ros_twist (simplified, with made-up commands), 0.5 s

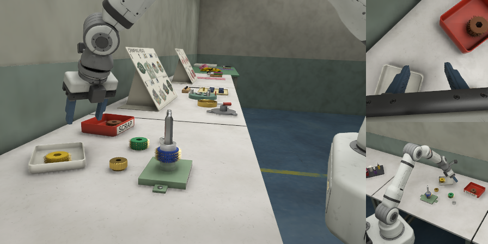R 727 125 83, 45 -16 -88, -34 -94 0, 65. Camera 196 607 254, 45 -86 -25, -88 -47 4

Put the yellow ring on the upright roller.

twist: {linear: {x: -0.065, y: 0.185, z: -0.032}, angular: {x: 0.00, y: 0.01, z: 0.02}}
gripper: {position: 0.065}
